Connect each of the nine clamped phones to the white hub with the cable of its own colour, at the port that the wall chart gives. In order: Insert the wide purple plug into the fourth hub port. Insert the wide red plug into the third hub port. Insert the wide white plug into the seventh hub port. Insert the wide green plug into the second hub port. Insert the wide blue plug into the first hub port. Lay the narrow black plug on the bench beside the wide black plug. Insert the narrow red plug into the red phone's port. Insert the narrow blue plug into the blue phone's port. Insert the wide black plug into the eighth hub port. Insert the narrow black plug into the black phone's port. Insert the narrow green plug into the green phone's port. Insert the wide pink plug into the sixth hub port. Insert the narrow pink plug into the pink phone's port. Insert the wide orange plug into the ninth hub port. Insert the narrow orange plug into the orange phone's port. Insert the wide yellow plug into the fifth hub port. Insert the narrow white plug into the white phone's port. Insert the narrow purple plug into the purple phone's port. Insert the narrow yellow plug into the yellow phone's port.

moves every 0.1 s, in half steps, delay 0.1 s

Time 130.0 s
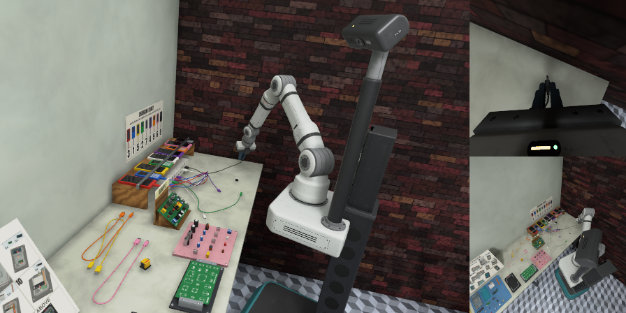C523 R530683687486591540595500532009e562557612

hold
hold
R491496499500496500500
R480492500500490500500
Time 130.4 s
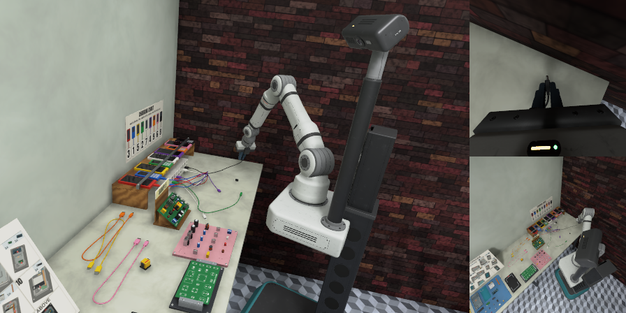C523 R530683687486591540594500533009e562557612

R468488500500482500500
R456484499500474500500
R438480498499464498500
R421472498500456500500
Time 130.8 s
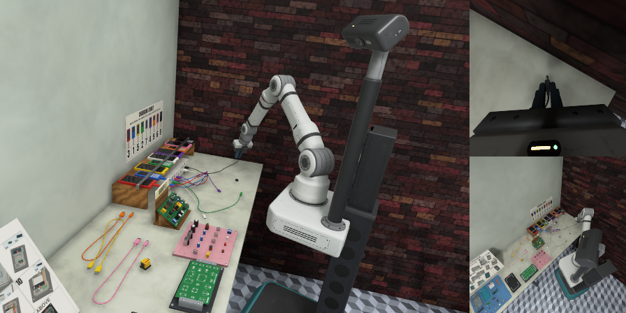C523 R521680687480591537587500548009e560557611

R402466498500444500500
R384460498500434500500
R373460503500430500500
R370462506500430500500
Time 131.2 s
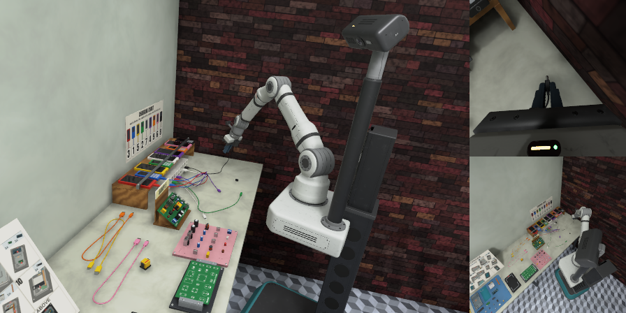C523 R499673687467591525560500580009e554561610

R375468511501432502500
R378472514501438502500
R391486515501454502500
R406498513501470502500
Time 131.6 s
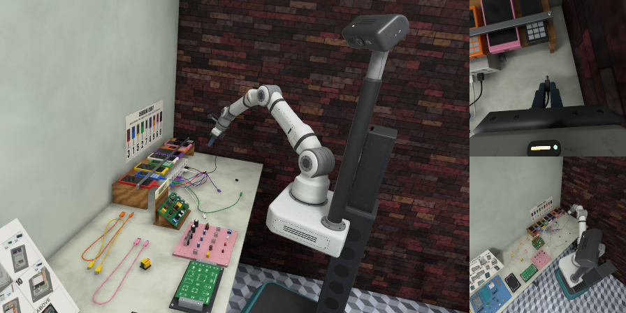C523 R475668690460591509523500597009e545575614

R433506511501486502500
R454508508
R478506505
R492502501
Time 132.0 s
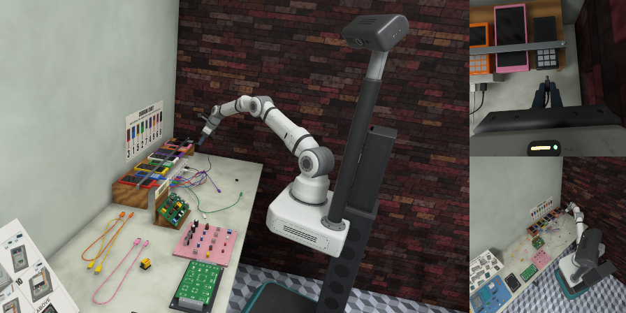C523 R464669692459591507516500599009e540586616

hold
hold
hold
R497500503
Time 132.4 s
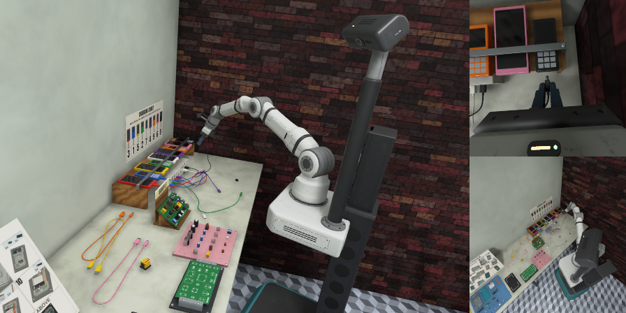C523 R464669692458591507517500599009e540586616

R492500506
R487500505
R486500504
R487500501
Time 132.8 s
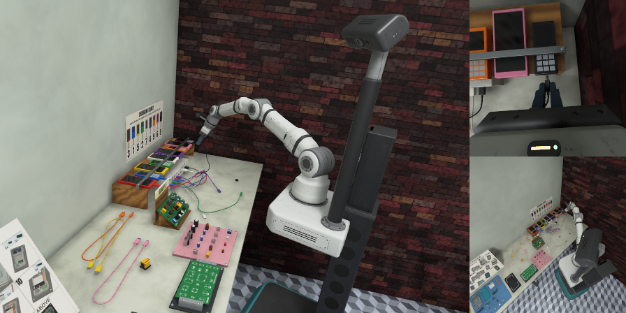C523 R462669692459591507517500599009e539589616

R484500502
R480500504
R476500504
R474502504501500502500
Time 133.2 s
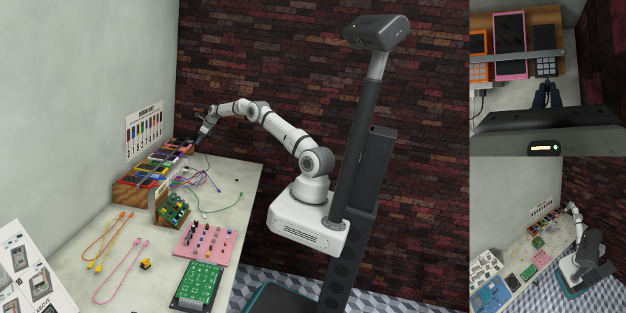C523 R460669693459591507516500599009e537593617

R476502504
R477502503
hold
hold
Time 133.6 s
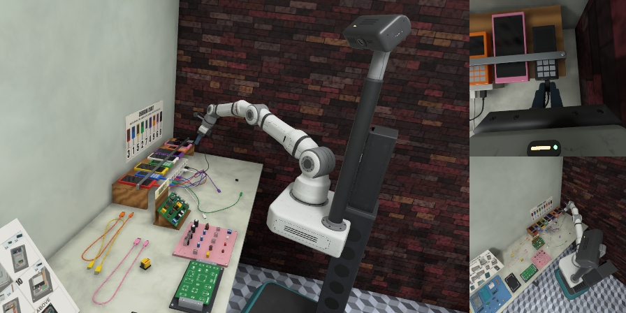C523 R460669693461592506516500599009e537596617

R492502501
R504502498
R506502498
hold
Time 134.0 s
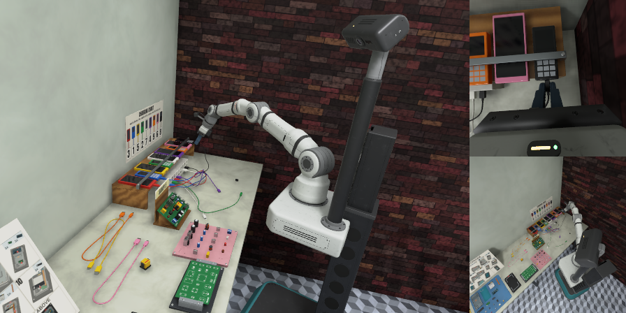C523 R460669693458591508517499599009e538591616

hold
R500498500500500500500
hold
hold
hold
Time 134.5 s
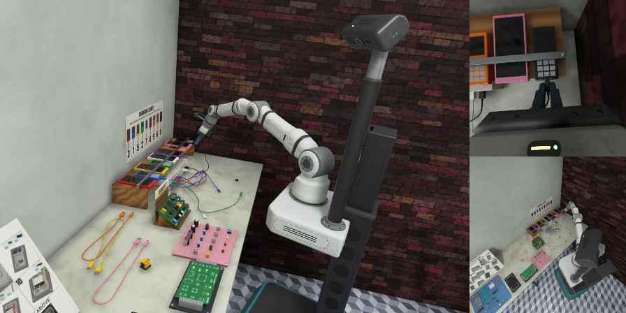C523 R460669693458591508517499599009e538591616

R502498499500500500519
hold
hold
hold
R500500500
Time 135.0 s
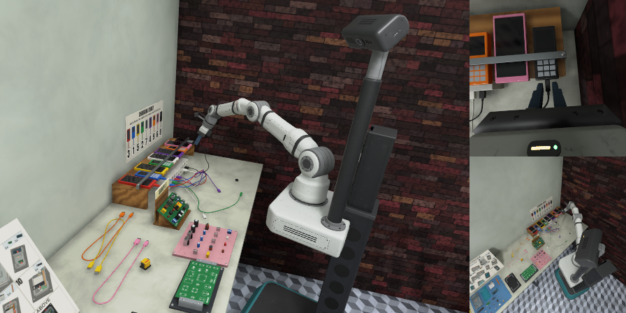C523 R460669693458591508517499599026e538591616

hold
hold
hold
R507480497498500501494
R517458493497502499500
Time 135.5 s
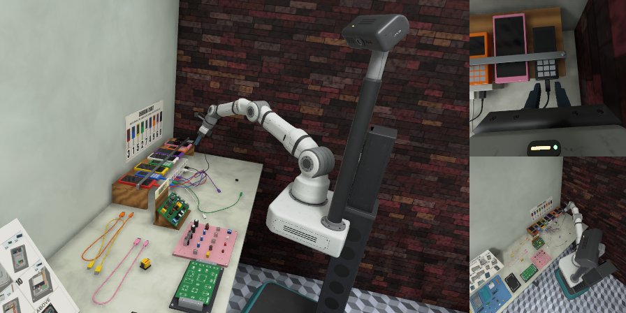C523 R460668693458591507517500599028e538590616

R533438475499510498500
R546436450498522496500
R562448420498536494500
R573468400496544491500
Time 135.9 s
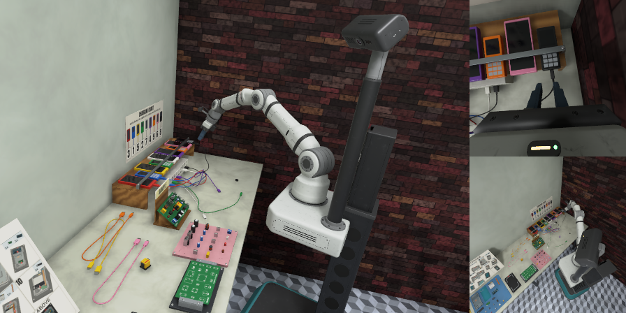C523 R469657684461591512530501595022e543568608

R580486391496548491500
R579492387496550491500
R580498386494552492500
R578502385492552490500
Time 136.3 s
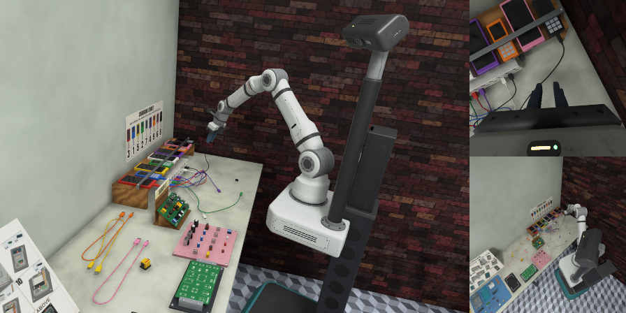C523 R485655662472594521561500579022e550546592

R578508385492552490500
R578510385492552492500
R580514384491552495500
R580518384491552495500
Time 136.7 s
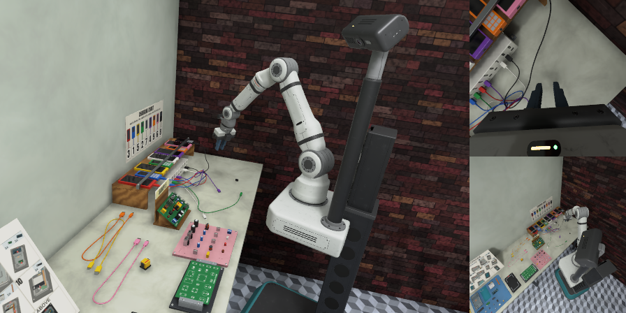C523 R500656638484596524585500553022e556534578

R578522385489552494500
R576526386490550496500
R576530386490550496500
R576534386490550498500
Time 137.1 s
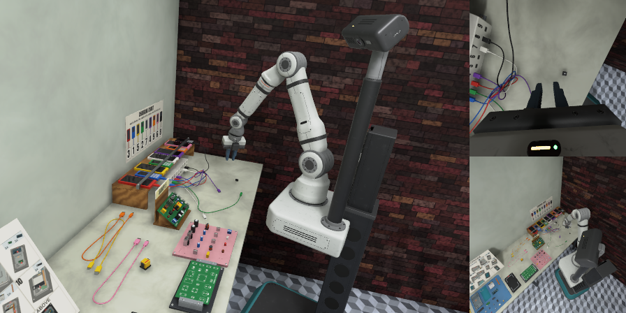C523 R516661615495597522598500520022e561529568

R572540388490550498500
R569548395490546498500
R553556419493536499500
R534560447496524500500
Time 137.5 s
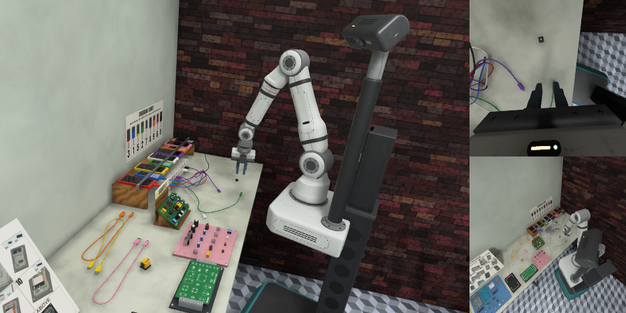C523 R529670595502598517599500490022e559528564

R514554472496512500500
R506540489
R501520497
hold
